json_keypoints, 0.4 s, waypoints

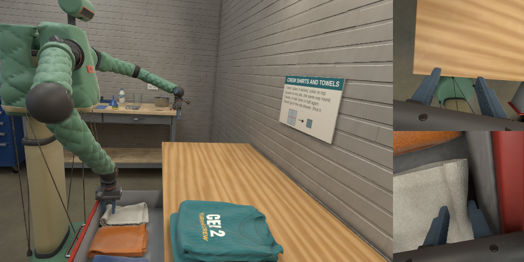R 312 -400 703, -1 0 -100, -100 1 1, 30. L 686 356 1020, 0 -26 -97, 0 -97 26, 55. Base. Camera 542 -1461 1387, 16 96 -24, 99 -14 7
{"right": {"points": [313.3, -400.1, 823.4, 337.7, -400.3, 703.3, 287.3, -400.0, 703.6]}, "left": {"points": [686.2, 387.4, 1135.8, 685.8, 320.0, 1029.6, 686.0, 392.8, 1010.1]}, "base": [0.0, 0.0, 0.000]}

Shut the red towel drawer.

{"right": {"points": [311.4, -401.9, 898.0, 336.0, -402.0, 777.8, 285.6, -401.8, 778.1]}, "left": {"points": [686.0, 387.6, 1136.0, 685.7, 320.0, 1029.9, 685.8, 392.8, 1010.4]}}
